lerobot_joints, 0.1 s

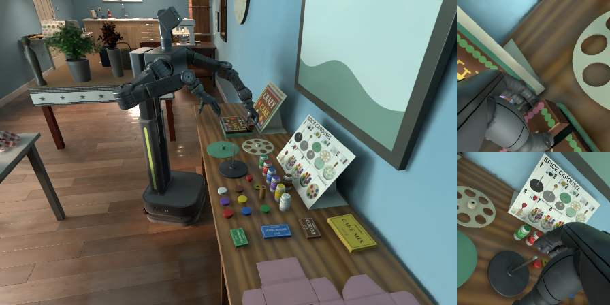R joints 126 104 -114 134 -108 72 -148, 392 -379 288, 0 0 -100, 100 0 0, 81, tips 13 -10 103, 18 89 104, 3 90 105, -11 90 102, -24 88 86. L joints 77 3 -100 62 60 -71 86, 586 -26 81, -24 -8 -97, -92 -31 25, 32, tips 13 -17 104, 19 -62 105, 5 -62 106, -8 -36 48, -18 -34 43. Torso joints 775. Base. Camera 671 -1563 806, -12 84 -53, 99 16 2
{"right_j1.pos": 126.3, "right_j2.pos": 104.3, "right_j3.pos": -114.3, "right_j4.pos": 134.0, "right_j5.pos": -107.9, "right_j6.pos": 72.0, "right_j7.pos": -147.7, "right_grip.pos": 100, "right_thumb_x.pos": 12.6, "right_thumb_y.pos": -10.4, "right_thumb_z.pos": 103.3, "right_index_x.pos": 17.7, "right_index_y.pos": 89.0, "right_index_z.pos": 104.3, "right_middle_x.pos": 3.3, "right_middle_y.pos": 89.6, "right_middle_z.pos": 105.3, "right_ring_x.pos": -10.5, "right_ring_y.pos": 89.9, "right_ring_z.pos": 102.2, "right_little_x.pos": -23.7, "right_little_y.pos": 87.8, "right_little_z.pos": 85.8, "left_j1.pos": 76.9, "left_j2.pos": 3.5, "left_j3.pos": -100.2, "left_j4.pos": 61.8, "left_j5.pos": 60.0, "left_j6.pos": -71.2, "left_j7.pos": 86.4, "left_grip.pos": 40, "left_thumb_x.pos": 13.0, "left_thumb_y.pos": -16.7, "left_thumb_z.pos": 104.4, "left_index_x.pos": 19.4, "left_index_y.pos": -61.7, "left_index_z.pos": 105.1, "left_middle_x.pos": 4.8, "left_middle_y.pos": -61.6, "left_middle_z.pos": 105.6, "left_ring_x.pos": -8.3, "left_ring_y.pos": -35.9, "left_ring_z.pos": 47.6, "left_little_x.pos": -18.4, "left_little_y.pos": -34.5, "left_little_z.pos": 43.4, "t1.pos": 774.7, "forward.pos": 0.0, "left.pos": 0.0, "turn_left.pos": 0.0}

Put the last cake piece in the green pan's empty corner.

{"right_j1.pos": 126.4, "right_j2.pos": 104.3, "right_j3.pos": -114.2, "right_j4.pos": 134.0, "right_j5.pos": -107.8, "right_j6.pos": 72.1, "right_j7.pos": -147.7, "right_grip.pos": 100, "right_thumb_x.pos": 12.5, "right_thumb_y.pos": -10.3, "right_thumb_z.pos": 103.3, "right_index_x.pos": 17.8, "right_index_y.pos": 89.0, "right_index_z.pos": 104.3, "right_middle_x.pos": 3.3, "right_middle_y.pos": 89.6, "right_middle_z.pos": 105.3, "right_ring_x.pos": -10.6, "right_ring_y.pos": 89.9, "right_ring_z.pos": 102.2, "right_little_x.pos": -23.7, "right_little_y.pos": 87.8, "right_little_z.pos": 85.8, "left_j1.pos": 76.7, "left_j2.pos": 4.2, "left_j3.pos": -102.3, "left_j4.pos": 63.2, "left_j5.pos": 60.1, "left_j6.pos": -69.5, "left_j7.pos": 88.0, "left_grip.pos": 22, "left_thumb_x.pos": 13.7, "left_thumb_y.pos": -24.2, "left_thumb_z.pos": 103.3, "left_index_x.pos": 19.1, "left_index_y.pos": -57.5, "left_index_z.pos": 104.4, "left_middle_x.pos": 4.7, "left_middle_y.pos": -57.9, "left_middle_z.pos": 104.7, "left_ring_x.pos": -8.4, "left_ring_y.pos": -35.2, "left_ring_z.pos": 47.3, "left_little_x.pos": -18.1, "left_little_y.pos": -34.5, "left_little_z.pos": 43.3, "t1.pos": 774.0, "forward.pos": 0.0, "left.pos": 0.2, "turn_left.pos": 0.0}
